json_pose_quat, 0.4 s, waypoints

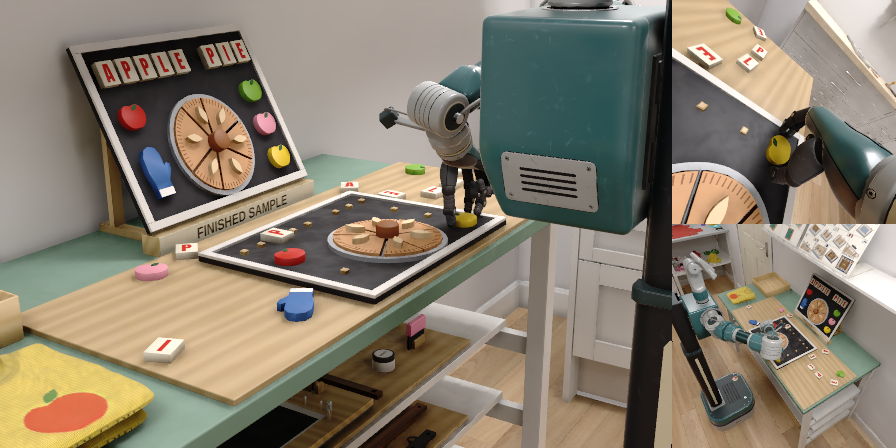R 348 -312 39, 0 -3 -100, -2 -100 3, 57, tips 15 11 124, 24 83 126, 6 83 126, -10 40 66, -22 39 60. Base. Camera -315 965 480, 56 -77 -30, -81 -58 -2
{"arm": {"position": [0.348, -0.312, 0.039], "rotation": [0.015, 1.000, -0.009, 0.000], "gripper": 0.057, "thumb": [0.015, 0.011, 0.124], "index": [0.024, 0.083, 0.126], "middle": [0.006, 0.083, 0.126], "ring": [-0.010, 0.040, 0.066], "little": [-0.022, 0.039, 0.060]}, "base": [0.000, 0.000, 0.000]}

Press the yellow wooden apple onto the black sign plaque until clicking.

{"arm": {"position": [0.349, -0.312, 0.033], "middle": [0.006, 0.083, 0.125], "little": [-0.021, 0.039, 0.060]}}
